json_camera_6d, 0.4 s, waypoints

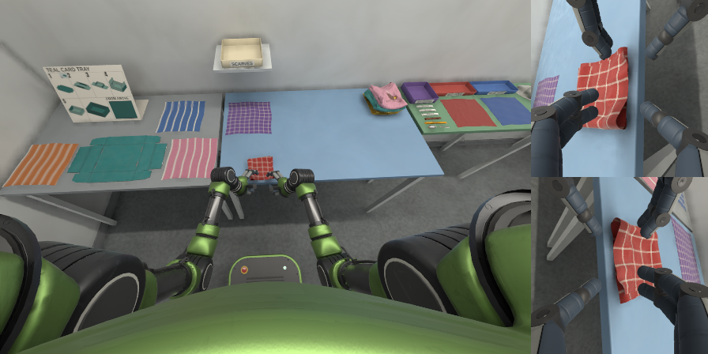R 26 20 937, -53 -23 82, -3 -96 -29, 42, tips 0 -30 146, 12 29 147, -12 29 147. L -54 15 938, 49 -23 84, 2 97 25, 49, tips 0 33 146, 12 -32 147, -12 -32 147. Base. Camera 1634, 0 -48 -88
{"right": {"position": [0.026, 0.020, 0.937], "rotation": [-0.847, 0.173, -0.502, -0.026, -0.958, -0.287], "gripper": 0.042, "thumb": [0.000, -0.030, 0.146], "index": [0.012, 0.029, 0.147], "middle": [-0.012, 0.029, 0.147]}, "left": {"position": [-0.054, 0.015, 0.938], "rotation": [0.870, 0.106, -0.482, 0.021, 0.968, 0.251], "gripper": 0.049, "thumb": [0.000, 0.033, 0.146], "index": [0.012, -0.032, 0.147], "middle": [-0.012, -0.032, 0.147]}, "base": [0.000, 0.000, 0.000]}

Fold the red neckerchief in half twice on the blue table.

{"right": {"position": [0.027, 0.026, 0.946], "rotation": [-0.847, 0.173, -0.502, -0.026, -0.958, -0.287], "gripper": 0.052, "thumb": [0.000, -0.035, 0.146], "index": [0.012, 0.034, 0.147], "middle": [-0.012, 0.034, 0.147]}, "left": {"position": [-0.054, 0.015, 0.951], "rotation": [0.870, 0.091, -0.485, 0.021, 0.975, 0.221], "gripper": 0.063, "thumb": [0.000, 0.042, 0.146], "index": [0.012, -0.041, 0.147], "middle": [-0.012, -0.040, 0.147]}, "base": [0.000, 0.000, 0.000]}
